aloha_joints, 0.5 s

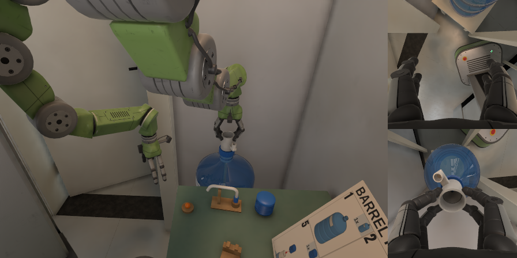R joints -22 37 8 38 150 99 46, 583 9 103, 0 1 -100, -59 81 1, 35, tips 18 -26 146, 18 26 145, -18 24 146, -18 -25 146. L joints 0 -31 36 68 155 87 -134, 329 198 -23, 0 0 -100, -32 -95 0, 126, tips 18 74 147, 18 -74 147, -18 -74 147, -18 74 147. Torso joints 833. Base. Camera -76 -430 636, 61 58 -54, 69 -73 -1
[0.004, -0.532, 0.625, 1.188, 2.700, 1.522, -2.345, 1.00, 0.018, 0.074, 0.147, 0.018, -0.074, 0.147, -0.018, -0.074, 0.147, -0.018, 0.074, 0.147, -0.387, 0.641, 0.134, 0.670, 2.615, 1.732, 0.799, 0.28, 0.018, -0.026, 0.146, 0.018, 0.026, 0.145, -0.018, 0.024, 0.146, -0.018, -0.025, 0.146, 0.833, 0.000, 0.000, 0.000]

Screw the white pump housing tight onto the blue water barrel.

[0.005, -0.531, 0.625, 1.187, 2.700, 1.523, -2.346, 1.00, 0.018, 0.074, 0.147, 0.018, -0.074, 0.147, -0.018, -0.074, 0.147, -0.018, 0.074, 0.147, -0.389, 0.650, 0.079, 0.728, 2.609, 1.736, 1.835, 0.16, 0.017, -0.003, 0.137, 0.021, -0.007, 0.132, -0.015, -0.008, 0.131, -0.015, 0.008, 0.133, 0.832, 0.000, 0.000, 0.000]
